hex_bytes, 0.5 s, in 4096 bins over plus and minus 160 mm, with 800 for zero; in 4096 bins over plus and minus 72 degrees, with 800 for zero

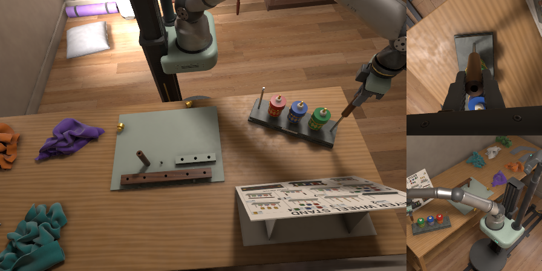R 428 599 426, 1 100 -1, -41 0 -91, 20. Base. Camera 833, -6 88 47, 100 6 0

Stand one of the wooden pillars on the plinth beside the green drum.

7FD800AC7800800800EA9800800800
